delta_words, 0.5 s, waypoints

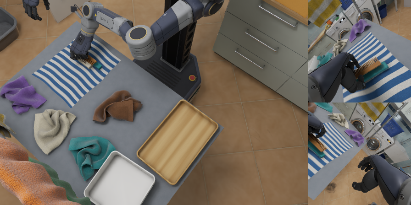R -504 966 830, 0 100 0, -47 0 -88, 50, tips 15 15 125, 21 79 125, 4 79 125, -12 80 122, -27 82 109. L -328 1057 661, 0 100 -1, 64 0 77, 15, tips 17 -26 107, 18 -66 108, 6 -44 65, -10 -42 57, -21 -41 52. Base. Camera 1099, 0 93 37, 100 0 0

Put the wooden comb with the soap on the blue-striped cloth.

R right 0 close 1t500500500i500500500m500500500r500500500 L right 1 down 7 tipaway 0 close 15t500498499i500505498m500500500r500501500l500500500 B500500500
